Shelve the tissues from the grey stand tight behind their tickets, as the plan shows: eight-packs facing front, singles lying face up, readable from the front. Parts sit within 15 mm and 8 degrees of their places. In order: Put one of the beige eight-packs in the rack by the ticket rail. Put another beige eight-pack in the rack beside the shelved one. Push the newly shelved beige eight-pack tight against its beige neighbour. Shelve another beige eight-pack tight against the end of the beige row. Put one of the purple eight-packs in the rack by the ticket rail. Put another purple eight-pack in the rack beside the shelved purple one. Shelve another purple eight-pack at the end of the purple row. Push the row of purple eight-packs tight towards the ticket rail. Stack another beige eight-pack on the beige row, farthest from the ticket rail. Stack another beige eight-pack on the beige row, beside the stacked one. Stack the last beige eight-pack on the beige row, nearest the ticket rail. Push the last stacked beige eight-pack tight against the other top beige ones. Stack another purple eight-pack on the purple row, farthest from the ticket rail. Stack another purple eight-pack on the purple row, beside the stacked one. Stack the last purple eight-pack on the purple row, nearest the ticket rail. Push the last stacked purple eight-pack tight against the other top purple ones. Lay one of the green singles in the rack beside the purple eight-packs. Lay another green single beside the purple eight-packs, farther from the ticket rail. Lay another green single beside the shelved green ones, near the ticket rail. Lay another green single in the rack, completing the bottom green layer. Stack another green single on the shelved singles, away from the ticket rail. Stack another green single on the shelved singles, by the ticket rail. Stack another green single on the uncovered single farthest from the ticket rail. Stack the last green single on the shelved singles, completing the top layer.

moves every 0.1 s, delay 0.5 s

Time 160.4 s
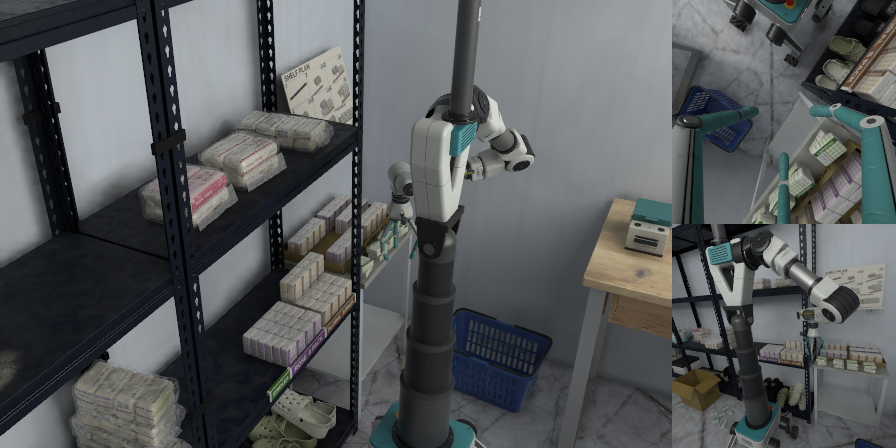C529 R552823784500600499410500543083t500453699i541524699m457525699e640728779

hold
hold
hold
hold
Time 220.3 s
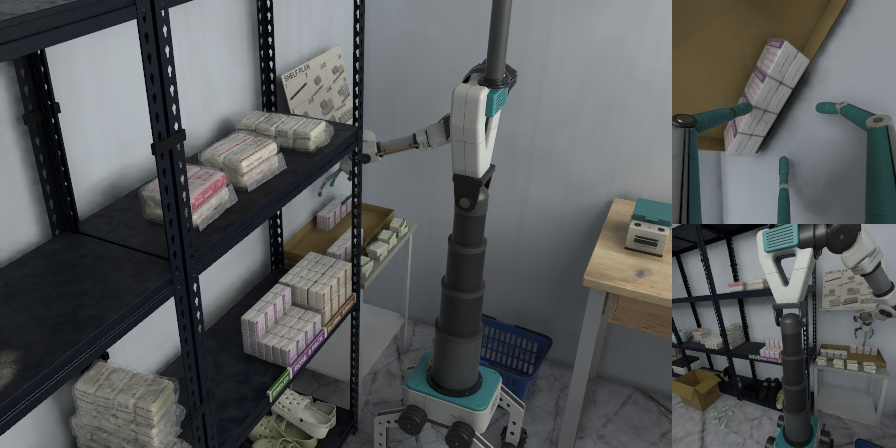C529 R494829906456587523423450540101t500443699i549528699m451528699e607738855

R501522498
hold
hold
hold
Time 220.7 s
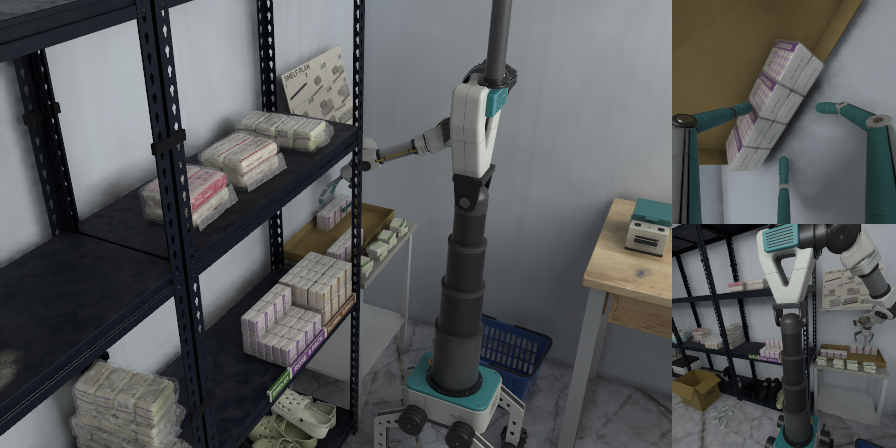C529 R495838906455586523423450540101t500443699i549528699m451528699e605740852

R501499499
hold
Rt500514500i489493500m511494500
Rt500521500i483490500m517490500
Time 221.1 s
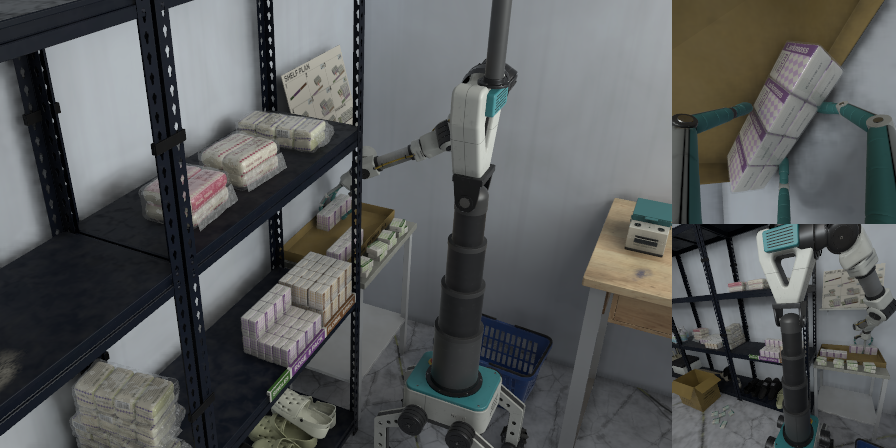C529 R495846906455586523423450540101t500443699i549529699m451529699e600742849

Rt500518500i484490500m516491500
Rt500522498i483488499m518486498
Rt500523497i484486499m518485498
Rt500525496i485484499m517482497
Rt500526495i487482498m514481496
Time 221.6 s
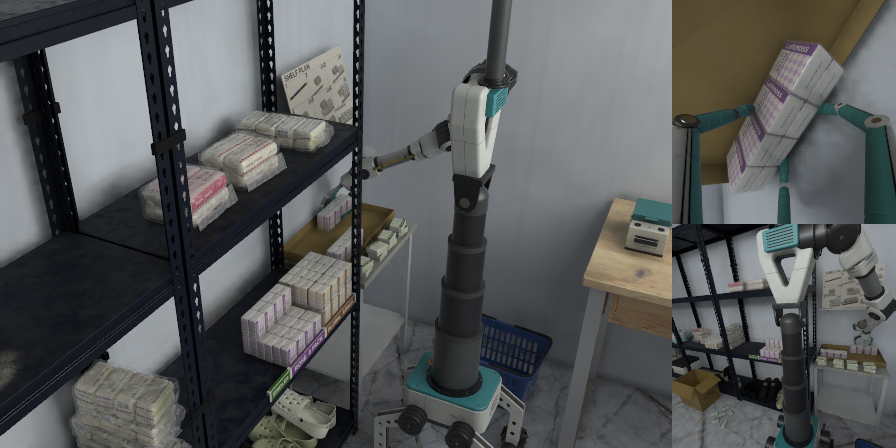C529 R495846906455586523423450540088t500450700i544526699m456526700e600742849

Rt500526495i489480496m511478495
Ri494479495m508477495
hold
hold
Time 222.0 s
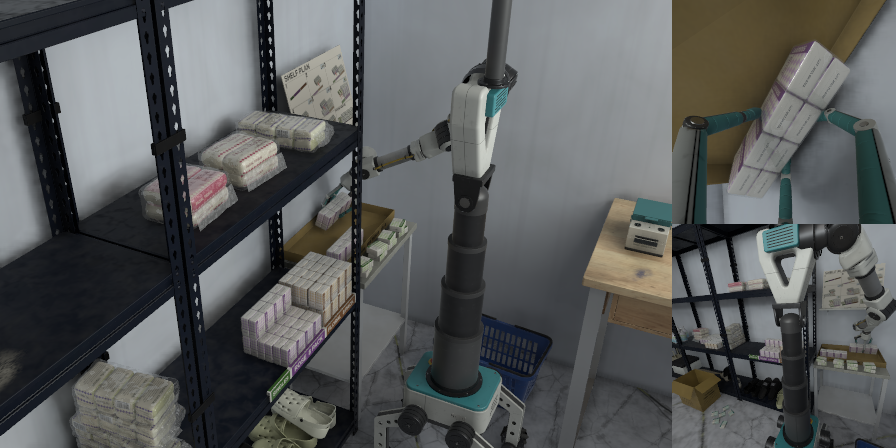C529 R495846906455586523423450540065t500459700i531522700m469522700e600742849

hold
hold
hold
hold
